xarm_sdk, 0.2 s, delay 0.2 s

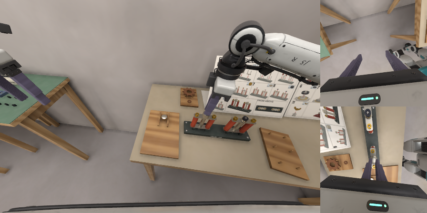R 427 -204 159, 0 0 -100, -92 40 0, 14. L 434 453 229, 0 0 -100, -22 -98 0, 92. Base. Head -1 48. Camera 149 -1 497, 67 -1 -75, -2 -100 0
right.set_servo_cartesian([426.9, -203.8, 158.8, 180.0, -0.2, -113.3])
right.set_gripper_position(90)
left.set_servo_cartesian([433.6, 453.0, 228.8, -179.9, -0.2, -12.6])
left.set_gripper_position(610)
base.move(0.0, 0.0, 0.0)
head.move(-0.9, 48.2)

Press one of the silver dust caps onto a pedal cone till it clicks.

right.set_servo_cartesian([426.9, -203.8, 153.7, 180.0, -0.2, -113.3])
